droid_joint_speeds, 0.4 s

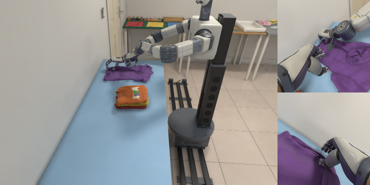R joints 68 13 -97 57 -13 -35 106, 784 -14 31, 57 16 -81, 80 11 59, 32, tips 15 23 124, 21 70 125, 4 70 125, -13 71 122, -28 72 109. L joints 91 44 -101 107 61 -48 54, 572 96 127, -2 -13 -99, -92 40 -3, 35, tips 15 -22 124, 21 -72 125, 4 -72 125, -12 -73 122, -27 -75 110. Torso joints 654. Base. Camera 428 1546 816, 5 -83 -55, -100 -7 1

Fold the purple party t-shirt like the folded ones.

[0.00, 0.00, 0.00, 0.00, 0.00, 0.00, 0.00, 0.67, 0.000, 0.000, 0.000, 0.000, 0.000, 0.000, 0.000, 0.000, 0.000, 0.000, 0.000, 0.000, 0.000, 0.000, 0.000, 0.04, -0.03, -0.04, 0.31, 0.06, -0.12, 0.05, 0.66, -0.002, -0.001, 0.000, 0.000, 0.002, 0.000, 0.000, 0.002, 0.000, 0.000, 0.004, 0.001, 0.000, 0.000, 0.000, 0.001, 0.000, 0.000, 0.000]
